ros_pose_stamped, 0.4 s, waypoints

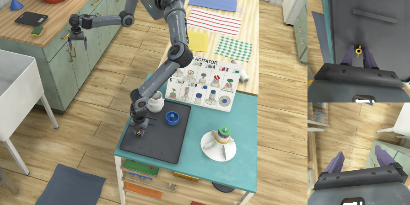R 529 -203 73, 8 13 -99, 97 -23 4, 94. L 356 606 21, 1 0 -100, -80 60 0, 32. Base. Camera 638 1391 1238, -28 -60 -75, -93 37 4
right_pose: {position: {x: 0.5291, y: -0.2030, z: 0.0725}, orientation: {x: -0.782, y: -0.619, z: -0.069, w: 0.026}}
right_gripper: {position: 0.0940}
left_pose: {position: {x: 0.3563, y: 0.6062, z: 0.0211}, orientation: {x: -0.446, y: 0.895, z: -0.001, w: 0.002}}
left_gripper: {position: 0.0315}
base: {forward: 0.0000, left: 0.0000, turn_left: 0.000}

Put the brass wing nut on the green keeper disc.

right_pose: {position: {x: 0.5291, y: -0.2031, z: 0.0726}, orientation: {x: -0.782, y: -0.619, z: -0.069, w: 0.026}}
left_pose: {position: {x: 0.3566, y: 0.6061, z: 0.0212}, orientation: {x: -0.446, y: 0.895, z: -0.001, w: 0.002}}
left_gripper: {position: 0.0071}
base: {forward: 0.0001, left: 0.0000, turn_left: 0.000}
